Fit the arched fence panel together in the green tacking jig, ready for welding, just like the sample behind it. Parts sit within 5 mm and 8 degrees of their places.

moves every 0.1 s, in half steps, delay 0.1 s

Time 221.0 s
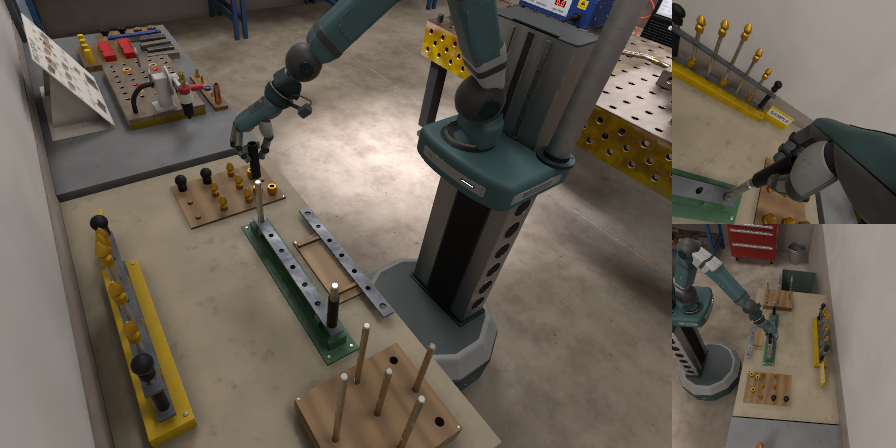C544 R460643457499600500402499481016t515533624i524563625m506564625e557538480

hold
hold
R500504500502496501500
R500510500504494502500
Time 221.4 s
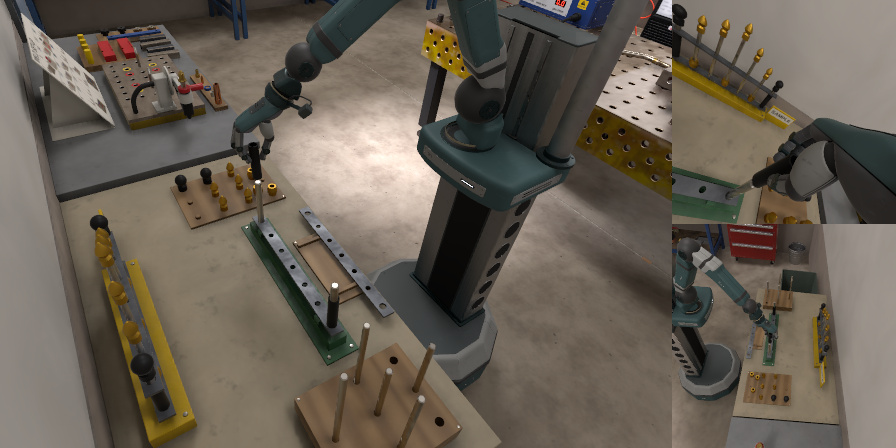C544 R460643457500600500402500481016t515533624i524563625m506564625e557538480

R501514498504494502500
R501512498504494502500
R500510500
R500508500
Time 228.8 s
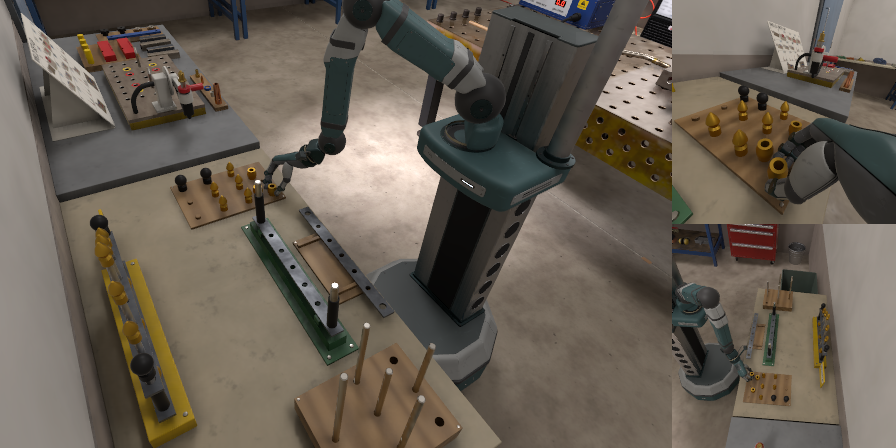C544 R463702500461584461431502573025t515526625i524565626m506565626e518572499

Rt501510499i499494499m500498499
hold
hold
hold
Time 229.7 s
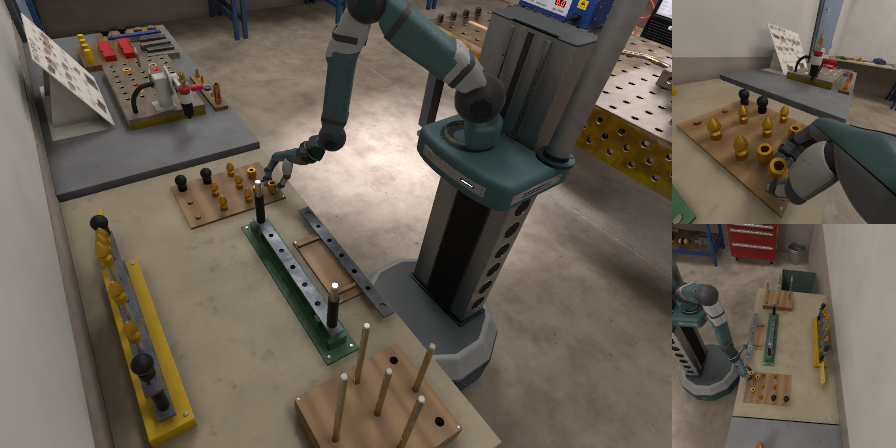C544 R463695499462584461431502572023t515527625i524564626m506565626e522566498

R516436447500488500500t501509498i499494498m500496498
R525454422500482500500t502510498
R532474406500478500500i499493498
R532486397500476500500
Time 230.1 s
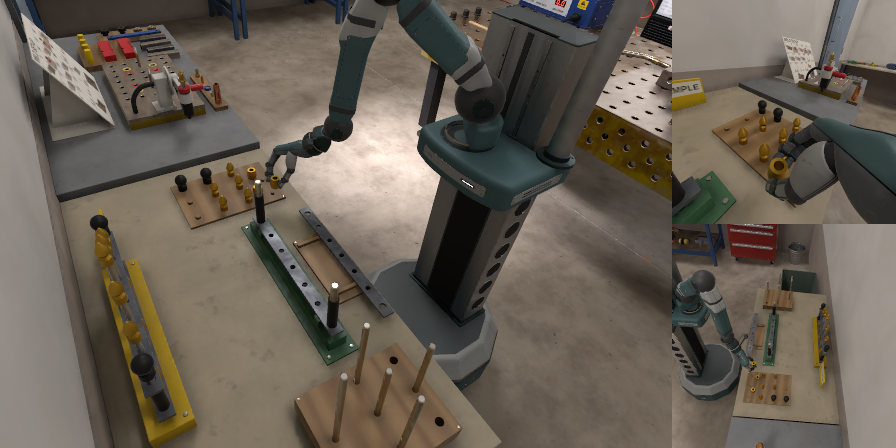C544 R469685482467584457422502562022t515527625i524564626m506565625e529556490

R533494395500476500500i499494498
R534496393498474499500
R532498392498474499500
R533498390500472500500
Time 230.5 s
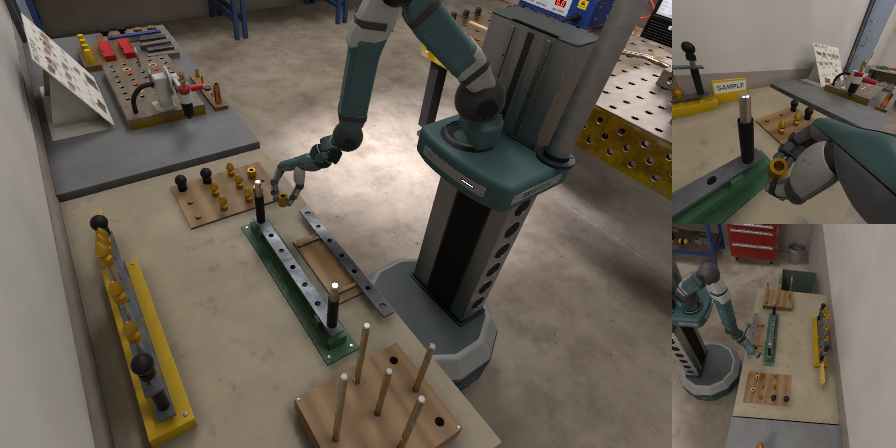C544 R476684461476584451412502547022t515527625i524564625m506565625e531555479

R533498390500472500500
R535498391498472499500
R535498391498474499500
R535498391497472501500
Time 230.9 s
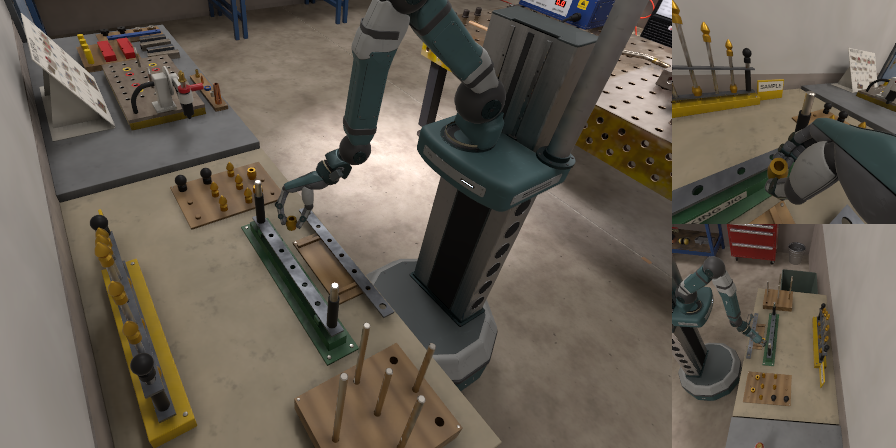C544 R483684441485584448405502531022t515527625i524564625m506565625e534554468

R533498390499472502500
R535500391500472500500
R535500391498474499500
R535498391498474499500
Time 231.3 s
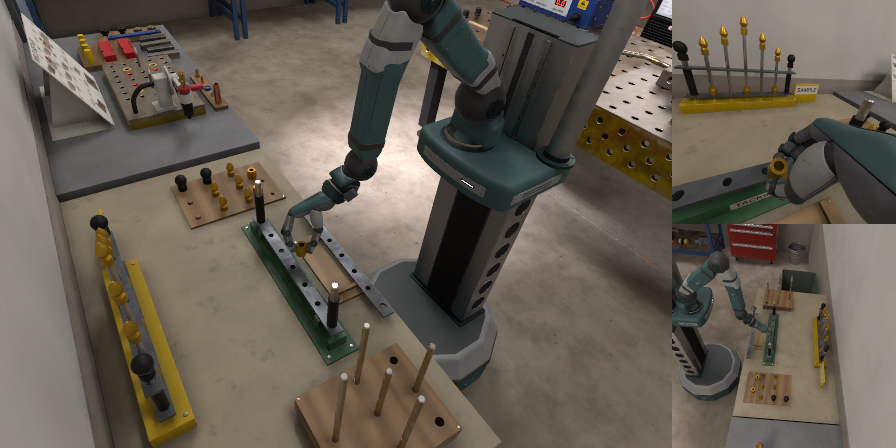C544 R490684420495584446401502512022t515527625i524564625m506565625e538555457

R535502391498476499500
R535506396498476499500
R531512410500480500500
R523512430500484500500
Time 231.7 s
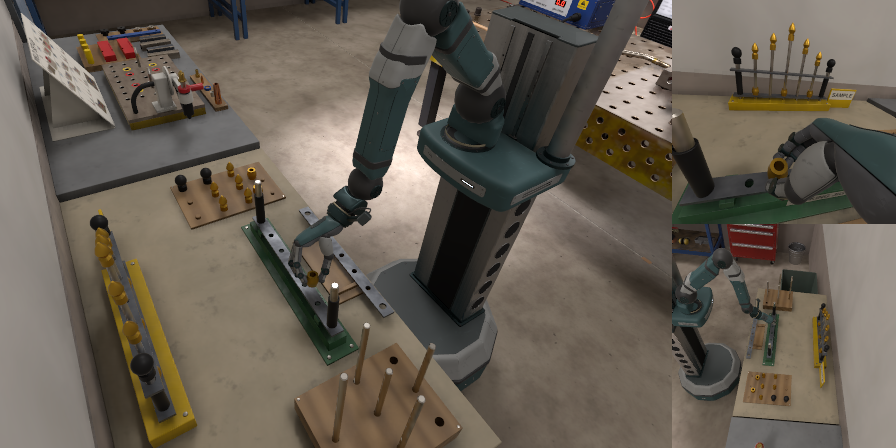C544 R497685397505584446400502494022t515527625i524564625m506565625e542558447

R515510456
R509504480498496499500
hold
hold
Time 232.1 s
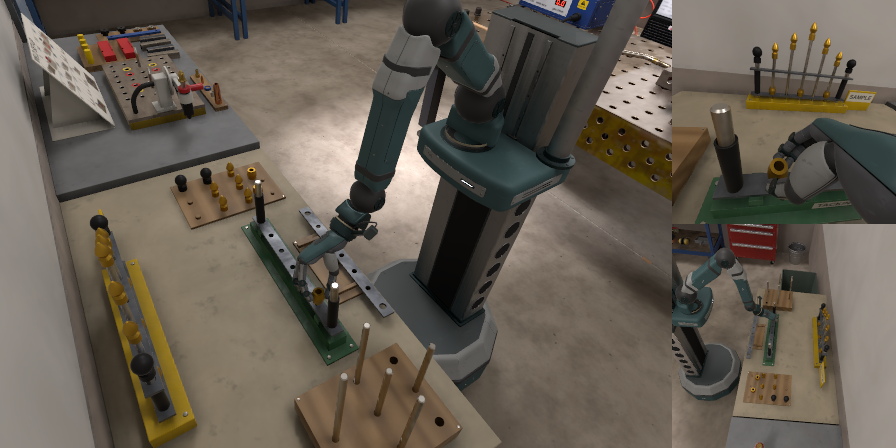C544 R499686393507584446400502491022t515527625i524564625m506565625e543559444

hold
R498504499504500497500
R497508501505498496500
R497512501507498495500
R499514502
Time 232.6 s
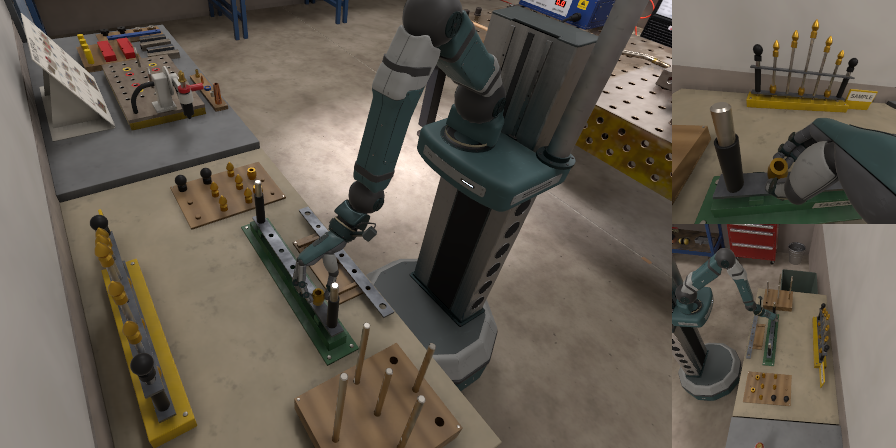C544 R498688393509586449401505490022t515527625i524564625m506565625e542560444

R499510502504500497500
R499506502
hold
hold
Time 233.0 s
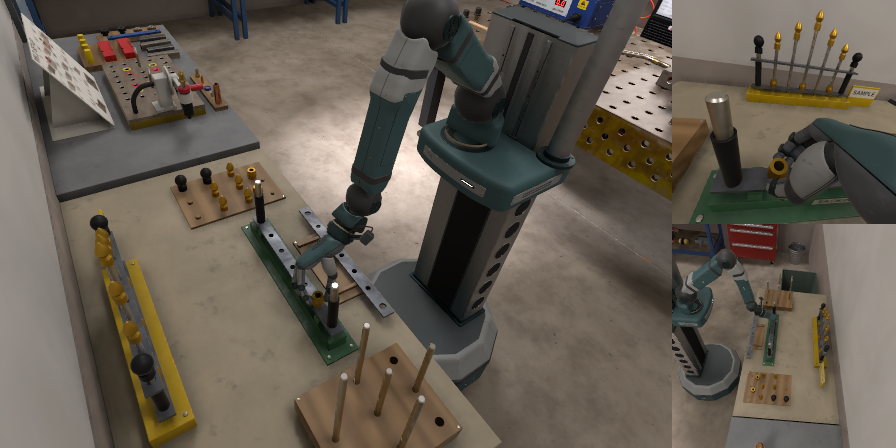C544 R498690393510586450401506490022t515527625i524563625m506565625e542561444

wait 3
Rt502511497m500497500
hold
hold
Rt501505499i500497499m500499499
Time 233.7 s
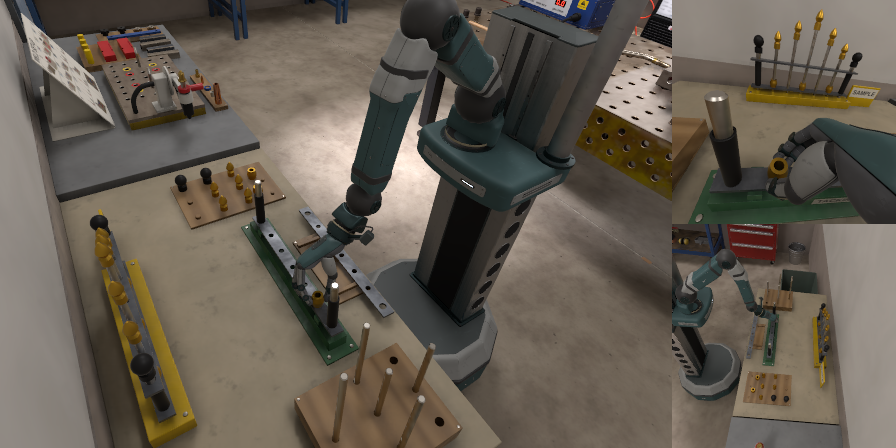C544 R498690394510586450401506490022t516527624i524564625m506565626e542560444

Rt499500500i500499500m500500499
Rt500497500i500502500m500502499
Rt500496500i500504500m500504500
Rt500490500i500512500m500511500
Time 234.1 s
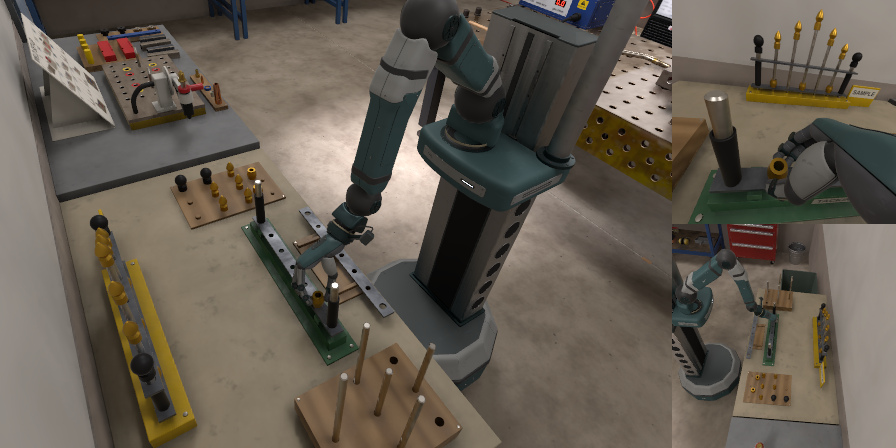C544 R498690394510586450401506490026t515525625i524565626m506566625e542561444

hold
Rt500495500
hold
hold
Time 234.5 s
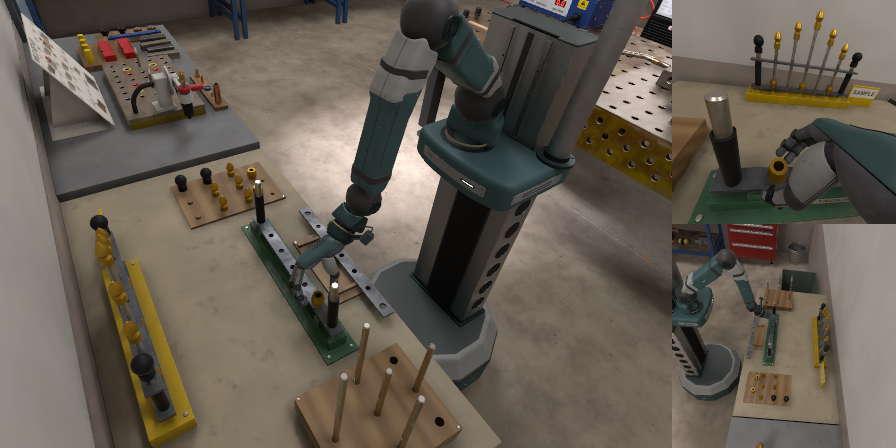C544 R498690394510586450401506490044t515517625i524576626m506577625e542561444

hold
R501490503502498501500i499500500
R498468508504496502500
R494444519507496504500
R491424536511494506500
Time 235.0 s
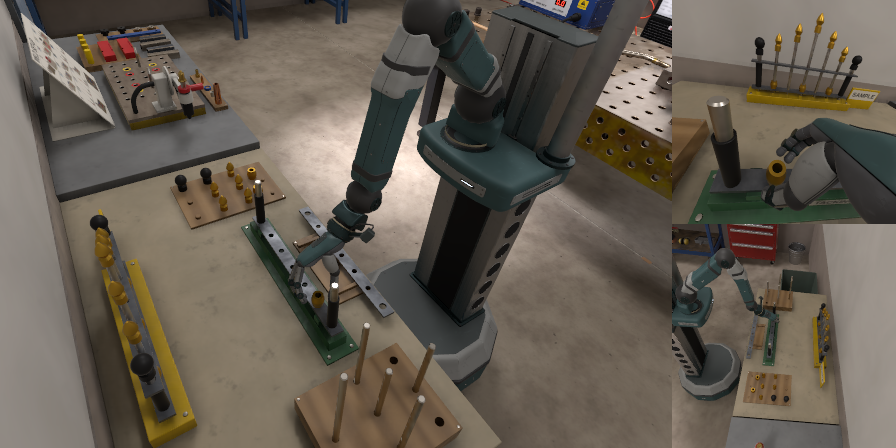C544 R498685395510587452401505489044t515517625i524577626m506577625e545555447

R488422555512494507500
R487434573514498508500
R487452586514500508500
R486468595514502508500
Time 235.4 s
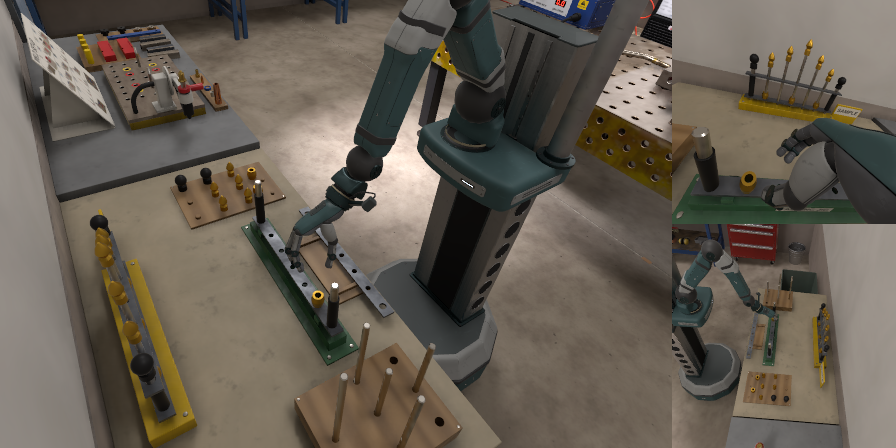C544 R495670410505592462401500487044t515517625i523577626m506577625e553544460

R486482604515504506500
R484492608516506504500
R480500606516508504500
R474506605516508504500
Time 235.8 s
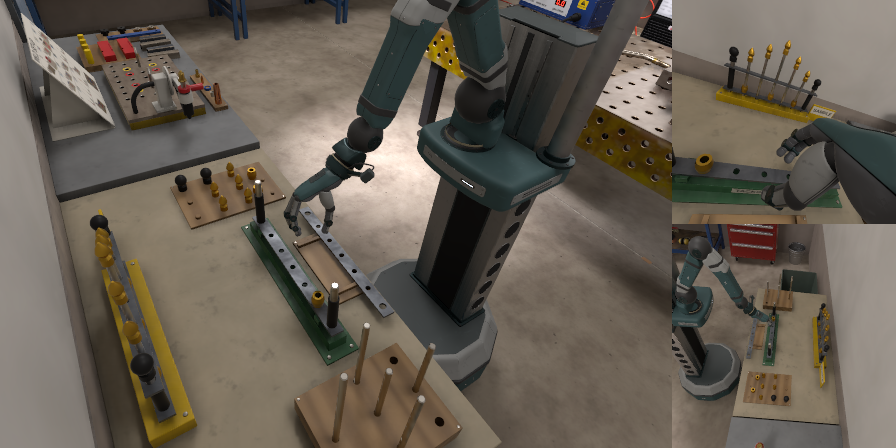C544 R493667429501595470401498490044t515517625i523577626m506577625e556540470

R469510606516508504500
R463512605517508502500
R455516603517508502500
R448520599517508502500
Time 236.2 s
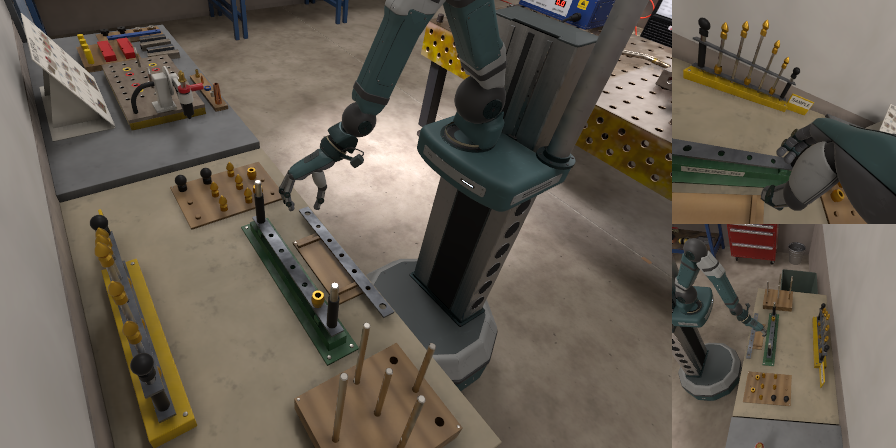C544 R487669450497598481400497495044t515517625i523577626m506577625e552540477

R442522596515506502500
R438522591516504500500
R435524590516502500500
R431528588516502500500
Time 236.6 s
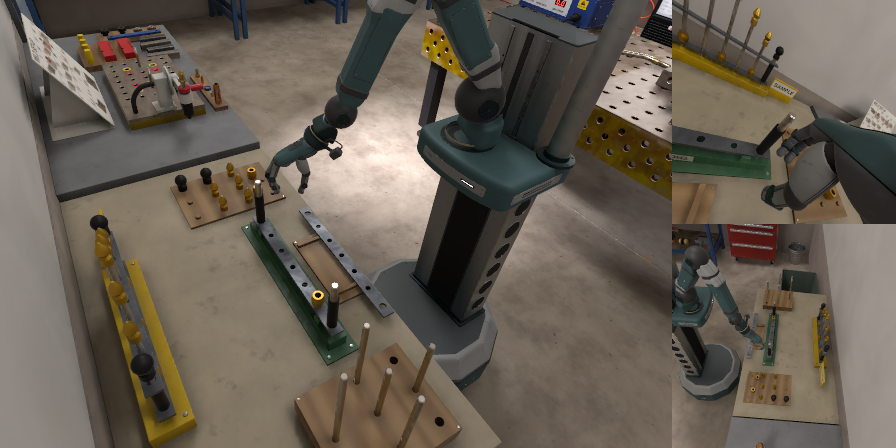C544 R475674469497600493400497499044t515517625i523577626m506577625e544545482

R430532585516500500500
R432536581516498500500
R437544577514496499500
R444554572515496497500
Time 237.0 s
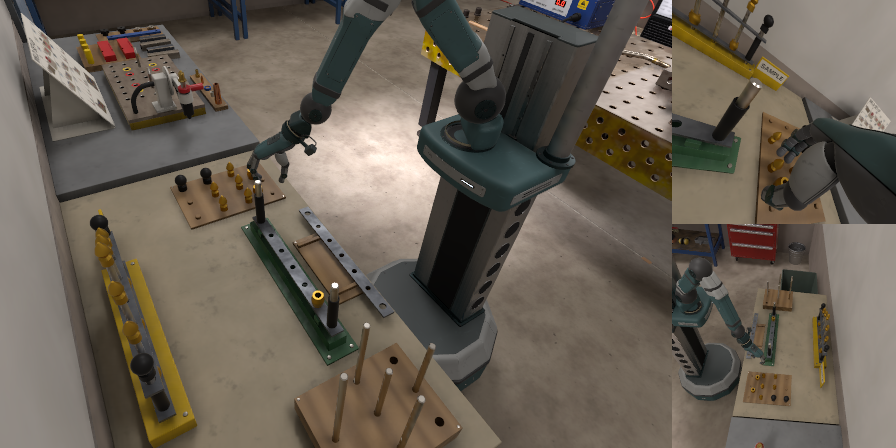C544 R460681487498600504400498498044t515517625i523577626m506577625e532553489

R457558561513496498500
R471552544510496499500
R485534526507496499500
R493516512
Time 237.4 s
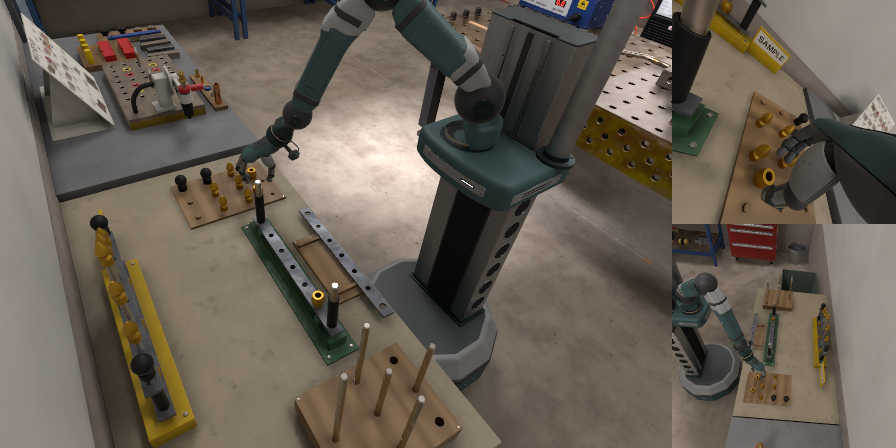C544 R453692498500599512400501494044t515517625i523577626m506577625e524562493

hold
hold
hold
R500516500t500506500i500494500m500496501
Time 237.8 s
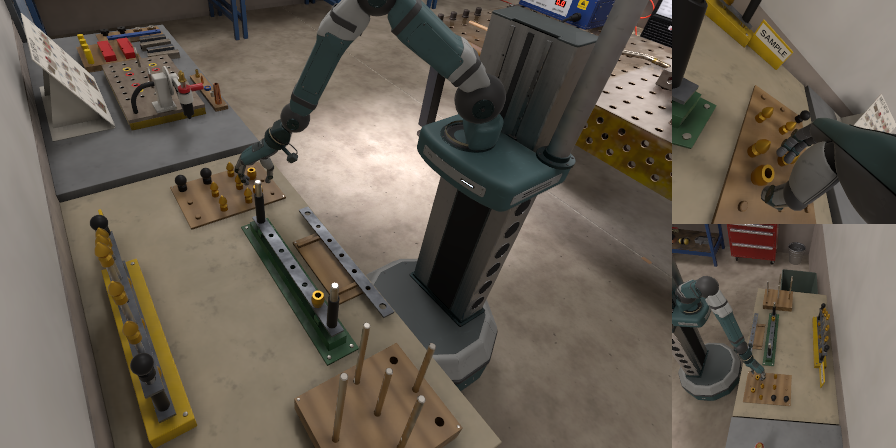C544 R452693499499599513400500494044t515517625i523576626m506577625e524563493

R501534498
R501542498m500495500
R498538499t500505500i500494500m500494500
R500524500t500505500i500494500m500494500
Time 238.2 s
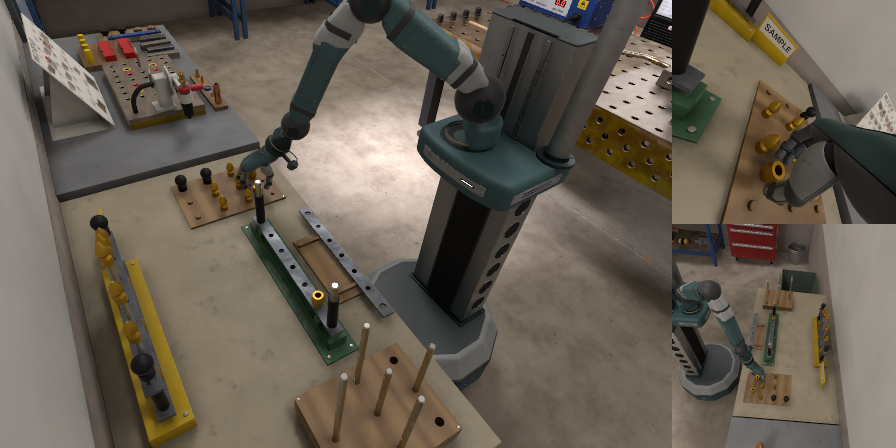C544 R452700498500599513400500494033t515523625i523570626m506571625e520569494

Ri500494500m500495500
Rt500505500i500494500m500494500
Rt500501500i500499500m500494500
Rm500494500
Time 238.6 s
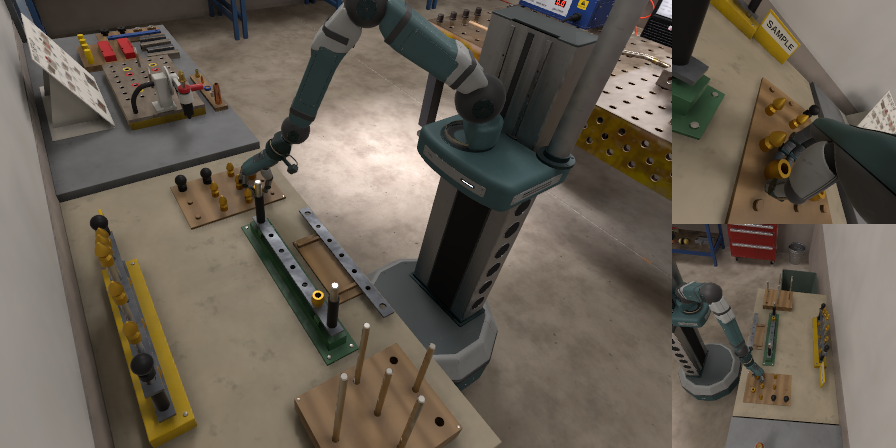C544 R452701498500599513400500494024t515526625i524565626m506565626e519569494

Rt500505499i500496499m500499499
Rt500510497i500494498m500498498
Rt500510498i500495499
Ri499495499
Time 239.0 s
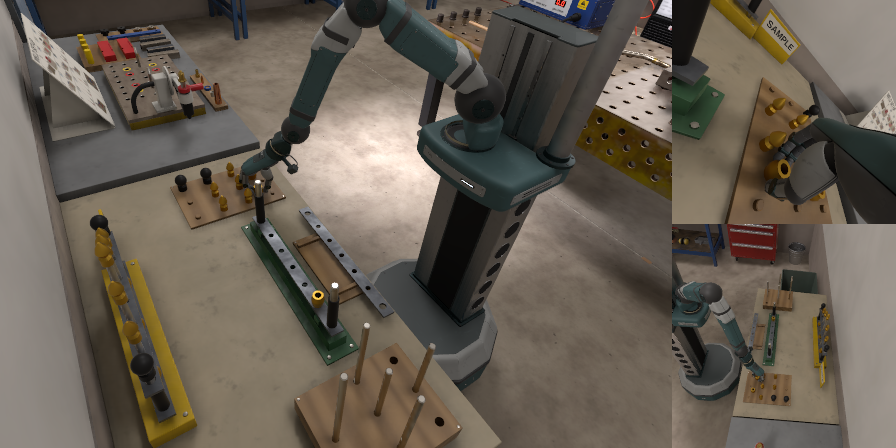C544 R452701498500599513400500494022t515527624i524564626m506564625e519569494

Rt501508498m500497499
hold
R500496500
R500476500
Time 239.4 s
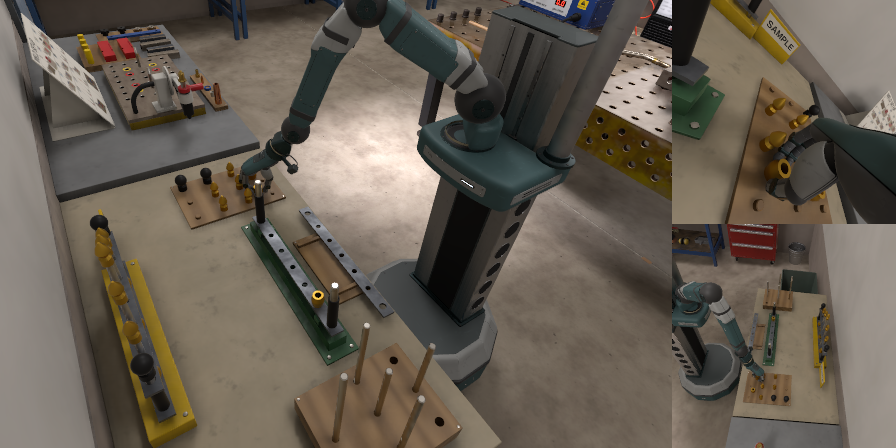C544 R452701498500599512400500494023t515527624i524565626m507564625e519569494

R503452499
R515430497
R534420496t502509499
R559430492500498500500t502510498i499494498m500496498
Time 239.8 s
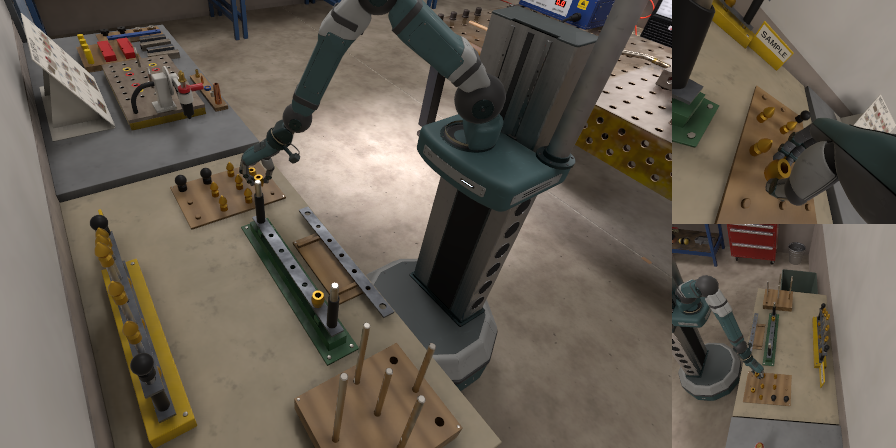C544 R455688498499599512400500494023t515527624i524565626m507564625e527559493

R580450483t502511498i499493498
R593468469500494500500m500495498
R595480456500490500500
R585490437501486498500m499496499
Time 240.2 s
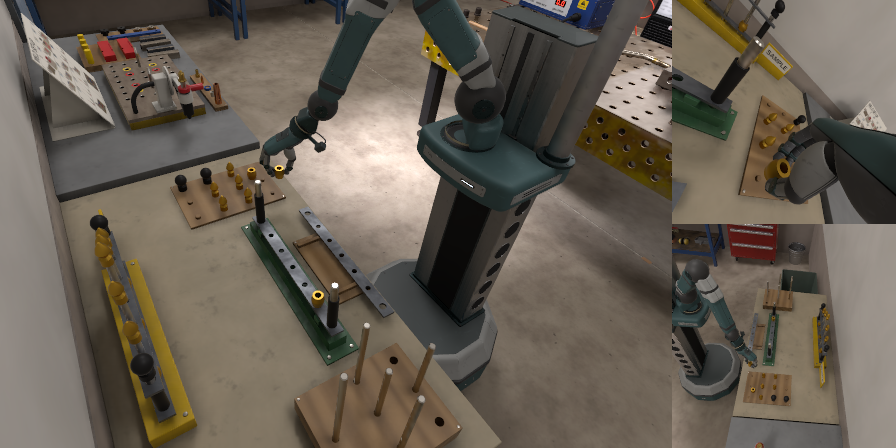C544 R474680492498599513401499490022t515527625i524564626m507564625e540547490

R570496420499480497500
R549500404499476497500
R531502394498472499500
R513506386500470500500
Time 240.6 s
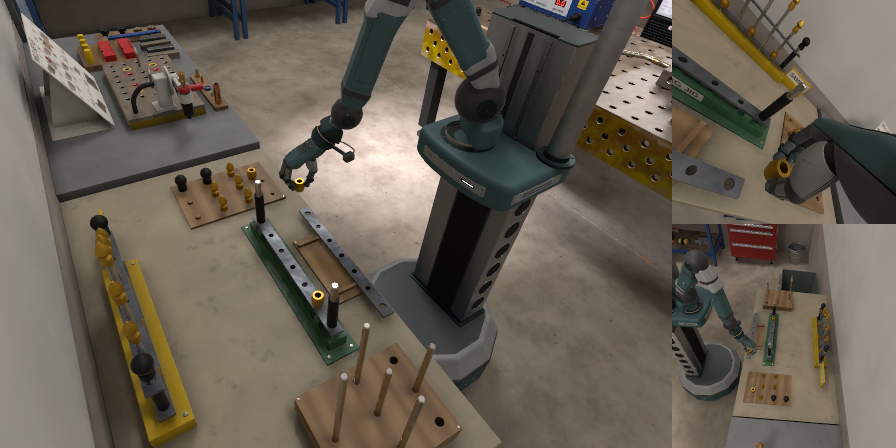C544 R485679474496599512404500473022t515527625i524564626m506563625e544544482

R501508382500470500500
R493508380498472499500
R490508378498472499500
R490510378498474499500
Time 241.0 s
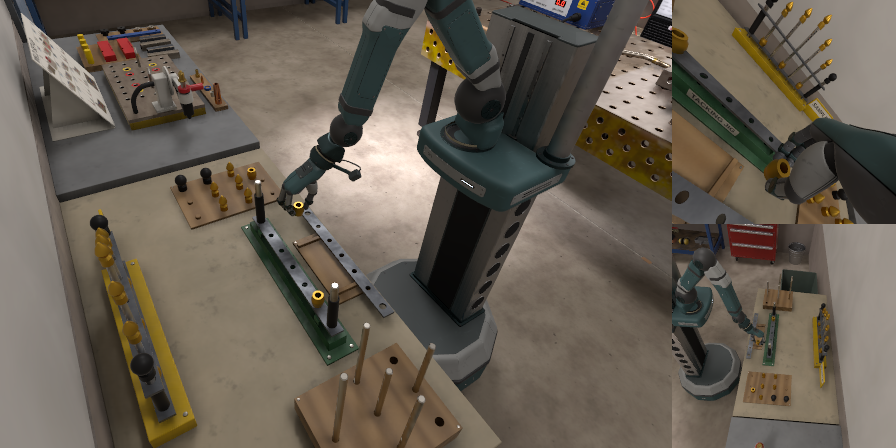C544 R483681447494599512413500451022t515527625i524564626m506563625e543547471

R492510379498474499500
R499514383500476500500
R504518390499478502500
R506518410499482502500
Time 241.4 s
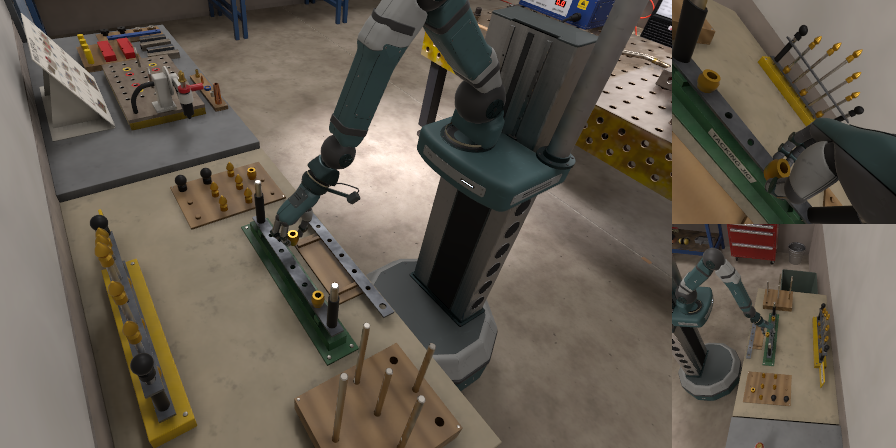C544 R482684427492599511421500439022t515527625i524564626m506563625e541552460

R508516436498488499500
R506510464498494499500
hold
R503500495
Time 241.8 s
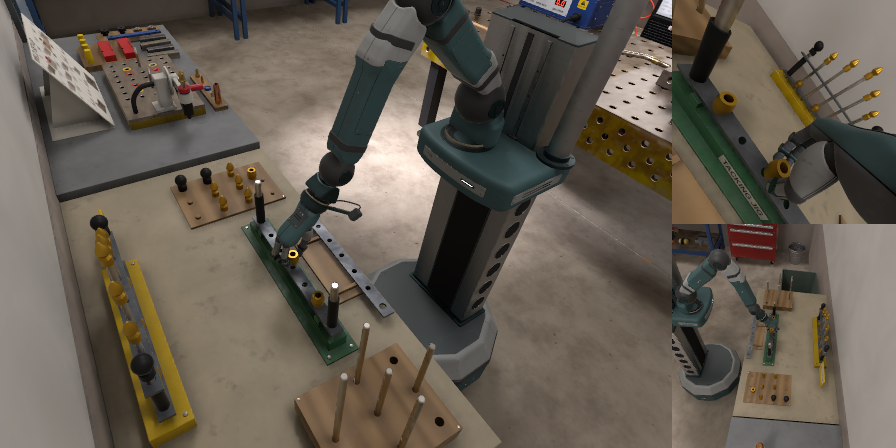C544 R483686419492599510424500435022t515527625i524565626m506563625e540554456

hold
R501500498i499492498m501498499
hold
R500502500498502499500
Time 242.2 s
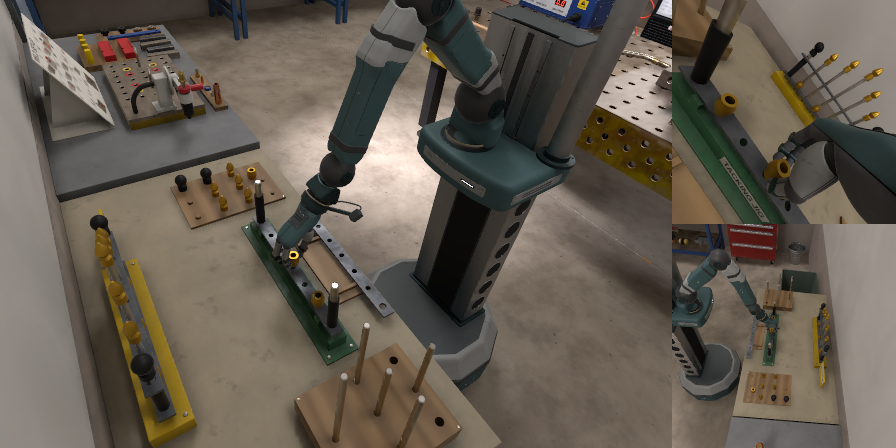C544 R483686419492599509424500435022t515527625i525564626m506564625e540554456

R497506501496506500500
R497510501494508499500
R497512501495508497500
R497512501496506498500
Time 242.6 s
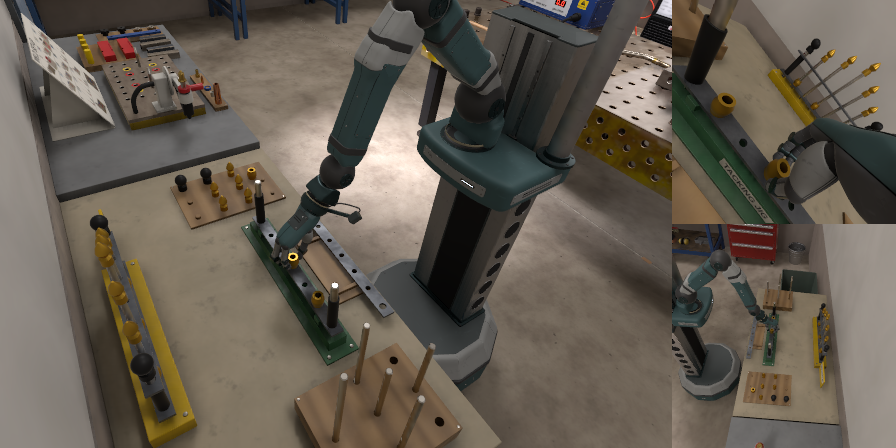C544 R483688419494600506421499439022t515527625i525564626m507564625e538556455

R499508502
R500504500
hold
hold
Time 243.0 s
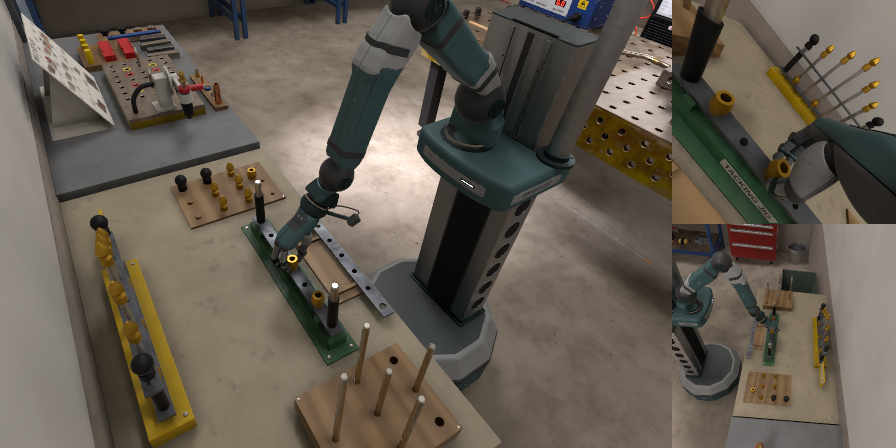C544 R483689419494600506420499439022t515527625i525564626m507564625e538557455

Rt501508498i498494498
Rt501503500i499498500m500499500
Rt500499500i500501500m500501500
Rt500497500i501503500m500503500
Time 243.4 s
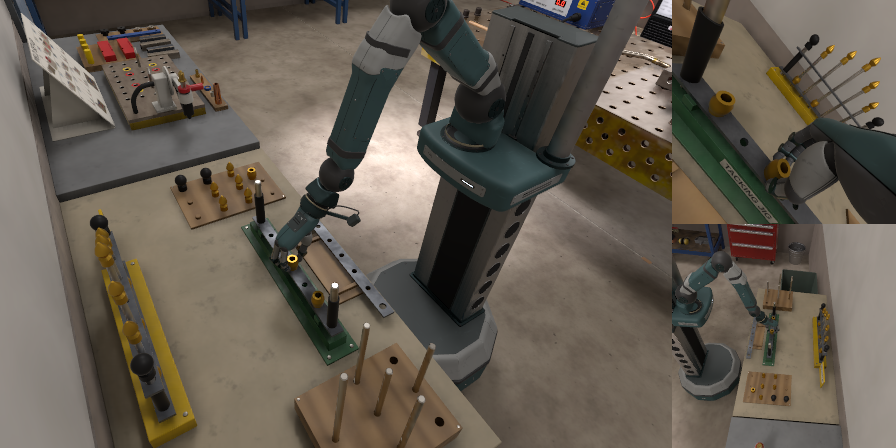C544 R483689419494600506421499439024t515526625i524565626m507564625e538557455

Rt500495500i500505500m500505500
Rt500489499i500513499m500513500
Rt500492499i499510499m500510500
Rt500495500
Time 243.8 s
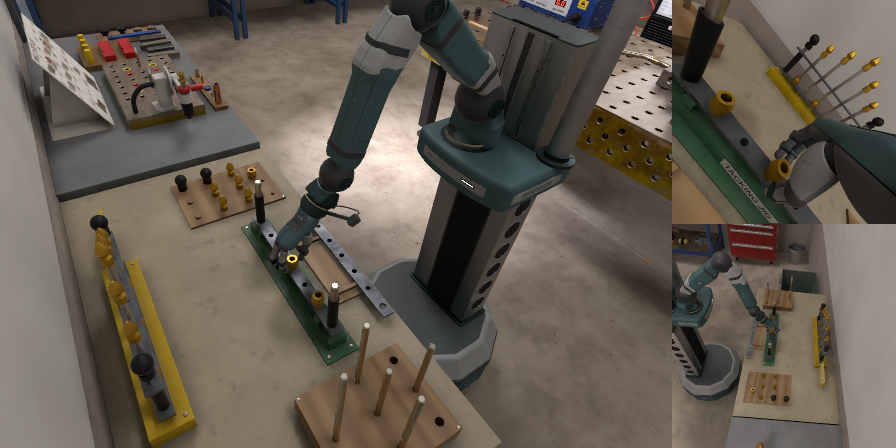C544 R483689419494600506421499439043t515518624i524576625m507575625e538557455

Ri499501500
Rt500501500
R500496500
R502478505
R503454511500502500500
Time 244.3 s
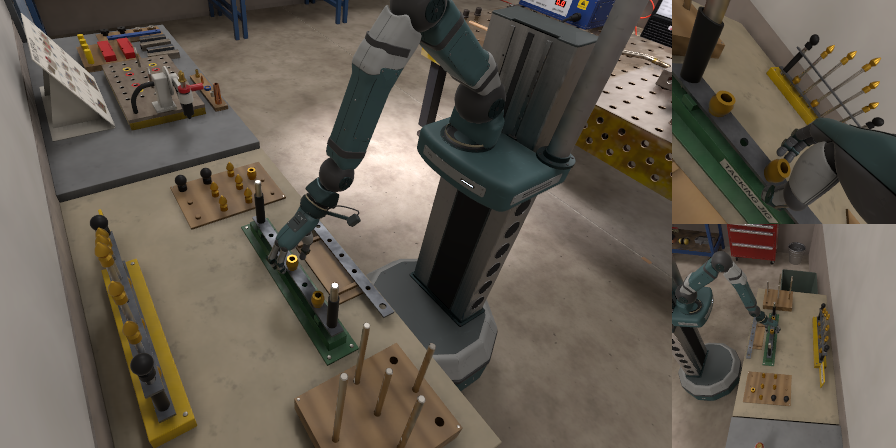C544 R483688419494600506420499439044t515517624i523577625m507577625e539555456

R508426523498506499500
R511408538499510497500
R512412561499514497500
R508426580499518497500
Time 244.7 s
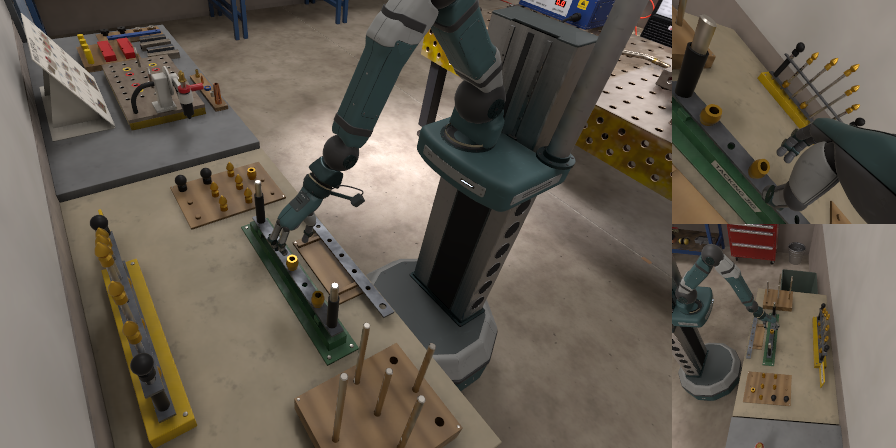C544 R485671427495600505417499445044t515518624i523577625m507577625e551543465

R501448594499524497500
R492466605498528499500
R479486612498530499500
R468502615501530498500
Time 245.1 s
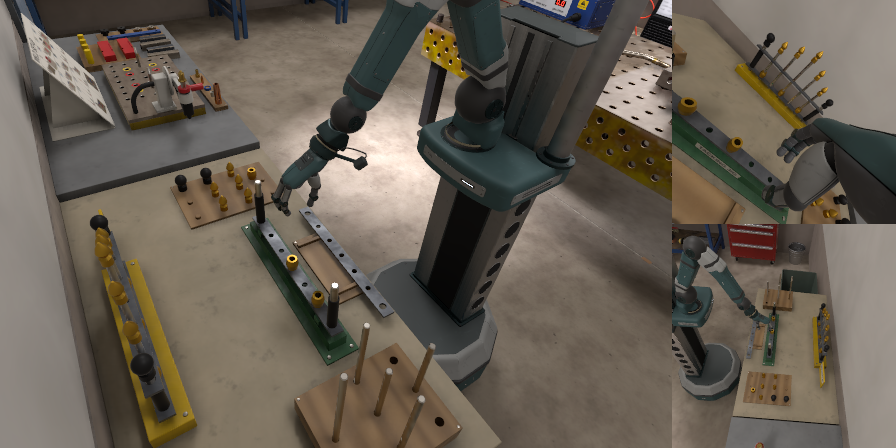C544 R485662444496600504409498459044t515518624i523577625m507577625e559538476

R458516614501532498500
R451522610498532499500
R443528608498530499500
R439534606500528500500
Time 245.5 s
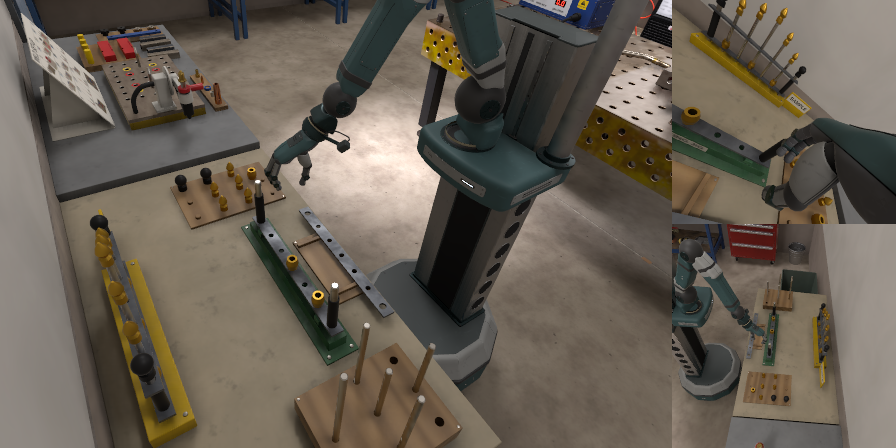C544 R477666466499600503402499481044t515518624i523577625m507577625e551540481

R438538603500526500500
R438538600500524500500
R436540599500524500500
R437542598499524502500
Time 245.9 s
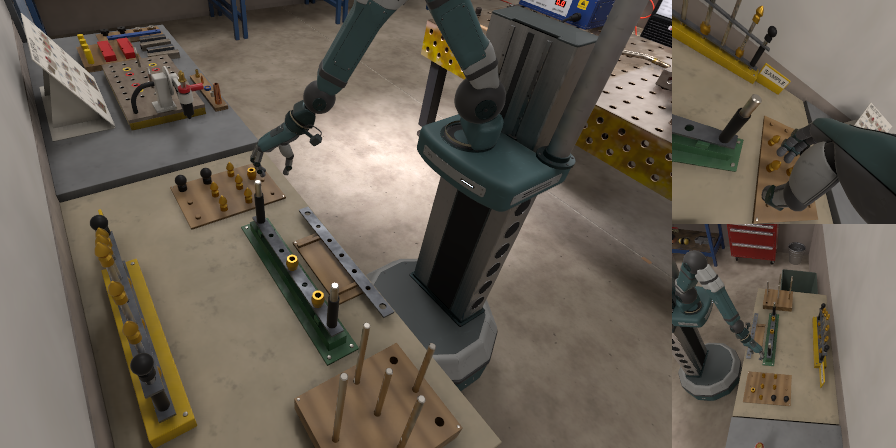C544 R464673486500600502400500499044t515518624i523577625m507577625e539548488

R441544598499522502500
R443548599499520502500
R447554596500520500500
R453558588499518502500
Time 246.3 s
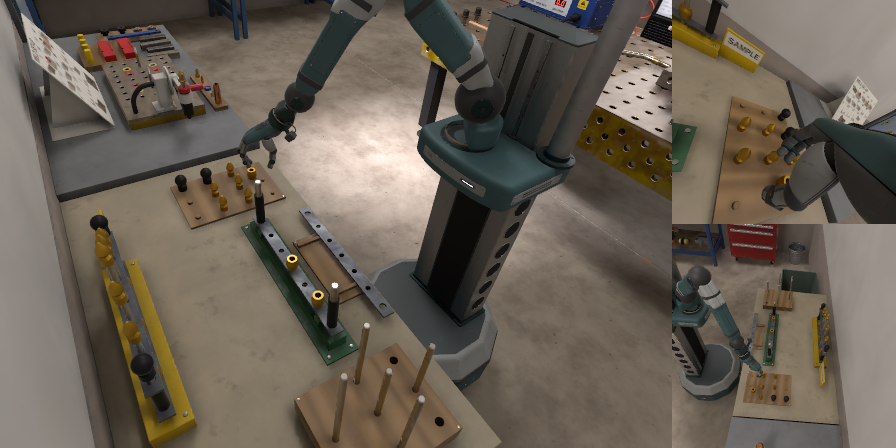C544 R450684507501600501401501517044t515518624i523577625m507577625e528559497

R466552570499514502500
R476542551499510502500
R489526528
R498510512
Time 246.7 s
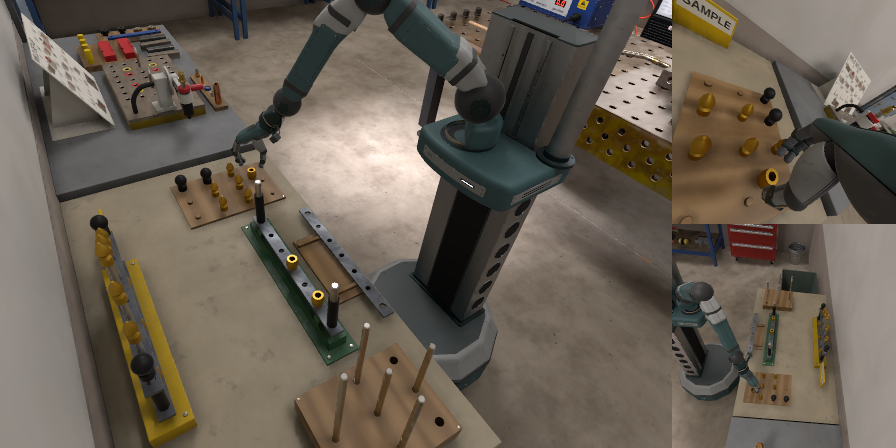C544 R445692518500600500403500524044t515518624i523577625m507577625e522567503

hold
hold
R499518502500500500500t500505500i500495500m500495500
R499536502
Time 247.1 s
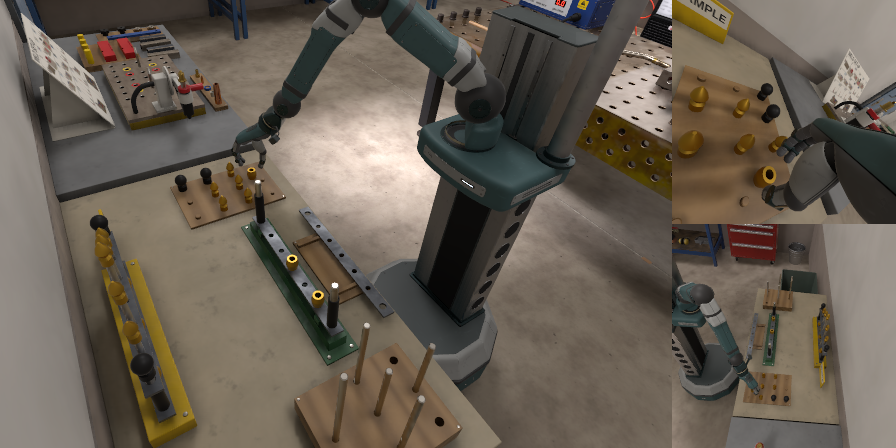C544 R445693518500600500403500524044t515518624i523577625m507577625e522568503

R500544500i500495500m500495500
R498538499t500504500i500495500m500495500
R500524500t500503500i500495500m500495500
Rt500504500i500495500m500495500
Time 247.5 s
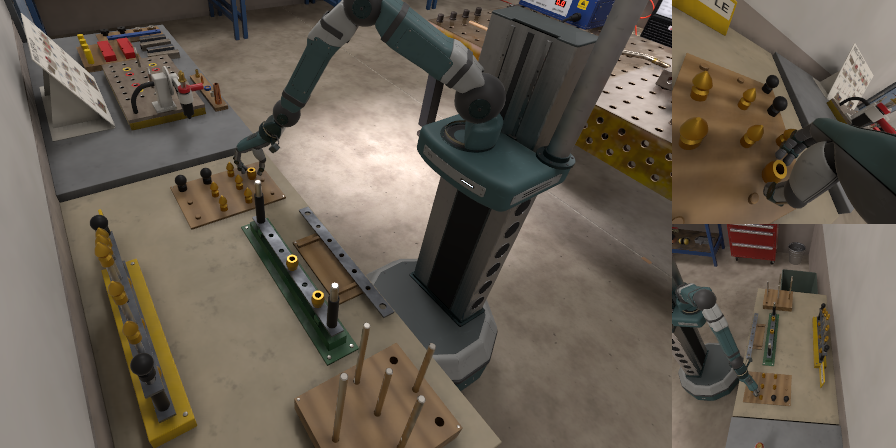C544 R445701518500600500403500524032t515523624i523570625m507570625e518574504

R500500500t500504500i500495500m500495500
Rt500504500i500495500m500495500
Rt500501500i500499500m500495500
Ri500499500m500499500
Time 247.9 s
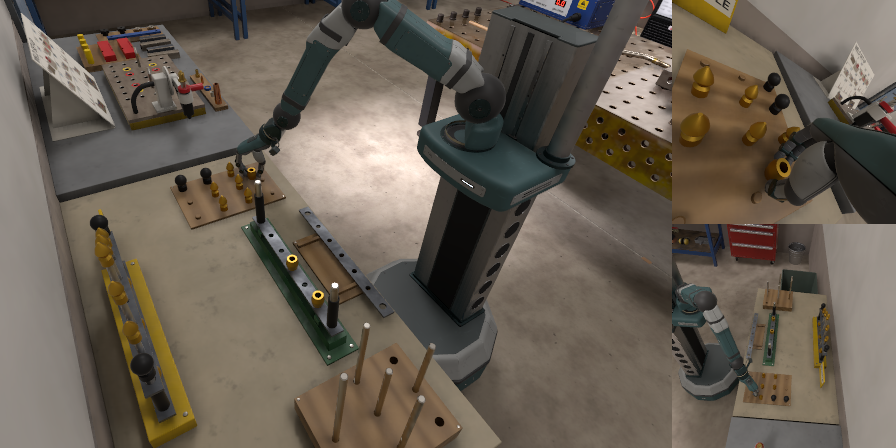C544 R445702519500600500403500524024t515526625i524565626m507565625e518574504

Rt500506499i500497499m500499499
Rt501509498i500496499m499498499
Rt501508498
Ri499496499m500497499
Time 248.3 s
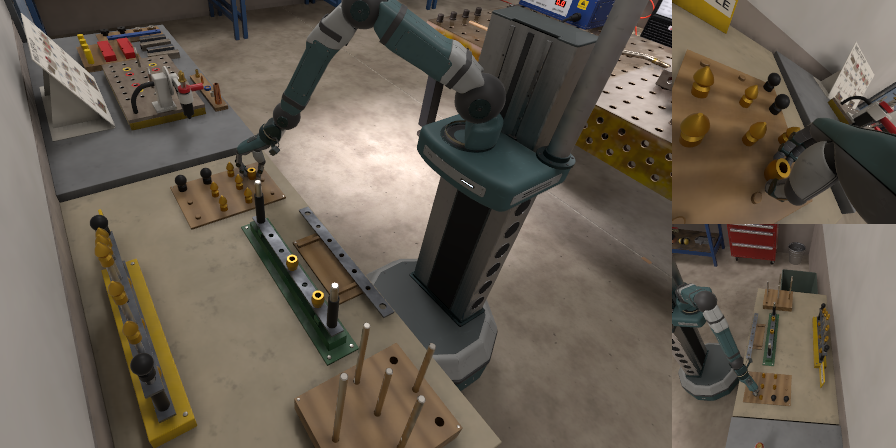C544 R445702518500600500403500524023t515527624i524565626m506564625e518574504

Ri499495499m500497499
R500496500
R500478500t501507499
R500454500
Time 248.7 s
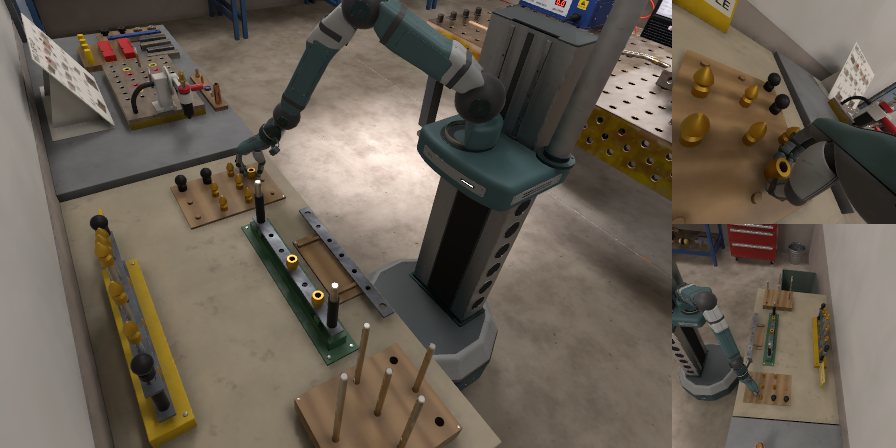C544 R445701518500600500403500524022t515527624i524565626m506564625e519573504

R503426495t501508499
R507406488500498500500m500497499
R517406473500496500500t501509498i499494499m500496499
R529414459501492498500i499494498
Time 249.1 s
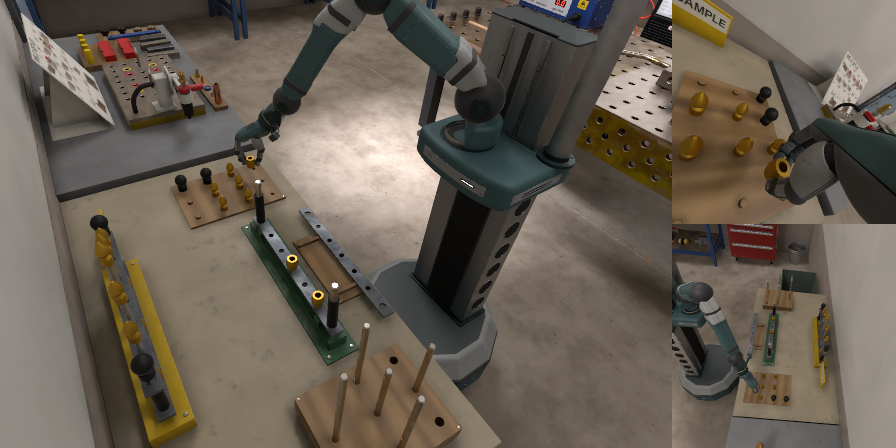C544 R446685517499600500403499523022t515527625i524565626m506564625e528560501

R541430443501490498500
R548442430498488499500
R547452419498486499500
R542458411500482500500
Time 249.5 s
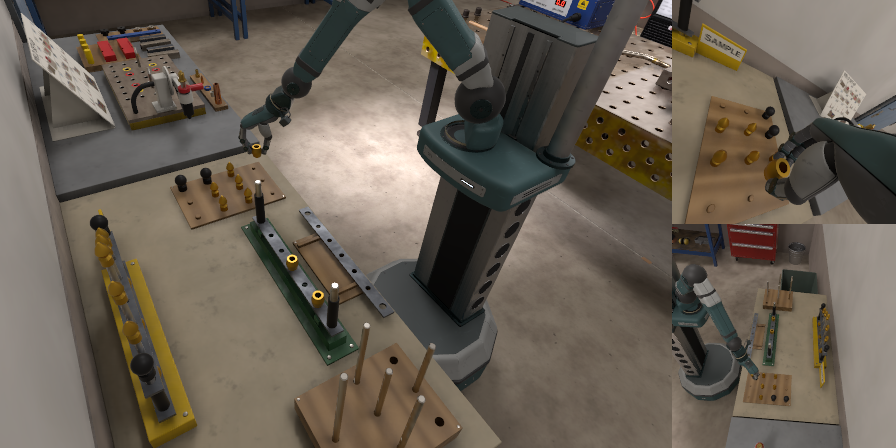C544 R454670504499600500401499516022t515527625i524564625m506563625e539548494

R536460406500480500500
R532460401499480497500
R530462400499480497500
R528462399498478499500
